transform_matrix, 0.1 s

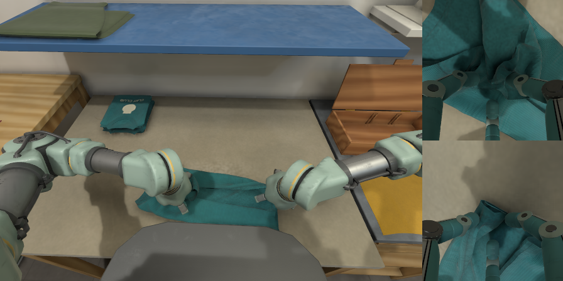R 387 -167 36, 38 -1 -92, -92 14 -38, 39, tips 0 -28 147, 23 13 147, -24 14 146. L 364 113 42, 26 0 -97, 83 -50 22, 39, tips 0 27 147, 24 -14 146, -24 -14 146. Base. Head 3 49. Camera 104 4 593, 66 3 -75, 5 -100 0
right matrix: -0.129 -0.915 0.382 0.387 -0.990 0.138 -0.005 -0.167 -0.048 -0.379 -0.924 0.036; gripper: 0.039; thumb: 0.000 -0.028 0.147; index: 0.023 0.013 0.147; middle: -0.024 0.014 0.146
left matrix: 0.485 0.834 0.262 0.364 0.864 -0.504 0.005 0.113 0.136 0.224 -0.965 0.042; gripper: 0.039; thumb: 0.000 0.027 0.147; index: 0.024 -0.014 0.146; middle: -0.024 -0.014 0.146
base: 0.000 0.000 0.000
head: 0.050 0.849

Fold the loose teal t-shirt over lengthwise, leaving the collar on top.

right matrix: -0.131 -0.931 0.340 0.386 -0.991 0.137 -0.007 -0.167 -0.040 -0.338 -0.940 0.037; thumb: 0.000 -0.028 0.146
left matrix: 0.485 0.834 0.262 0.364 0.864 -0.504 0.005 0.113 0.136 0.224 -0.965 0.043
